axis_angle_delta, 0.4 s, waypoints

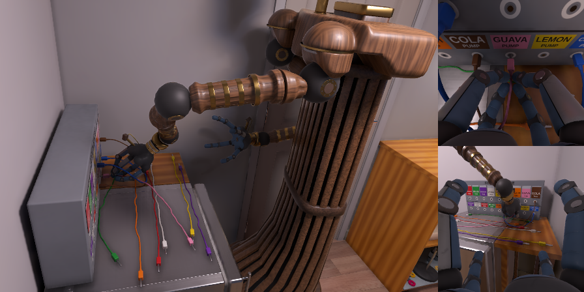R 318 -181 155, 88 45 17, 44 -59 -68, 195, tips 0 -110 179, 109 0 179, 0 109 179, -109 0 179. L 761 16 56, 75 15 -64, 58 -60 54, 13, tips 0 17 179, 17 0 179, 0 -15 179, -19 0 179. Base. Camera 485 1170 810, -11 -88 -45, -99 7 10

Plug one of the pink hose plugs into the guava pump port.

right position: 0.0 0.0 0.0; thumb: 0.0 0.0 0.0; index: 0.0 0.0 0.0; middle: 0.0 0.0 0.0; ring: 0.0 0.0 0.0
left position: 0.6 0.1 0.0; gripper: 0.7; thumb: 0.0 -0.2 -0.1; index: -0.2 0.0 0.0; middle: 0.0 0.2 0.0; ring: 0.4 0.0 0.0
base: 0.0 0.0 0.0
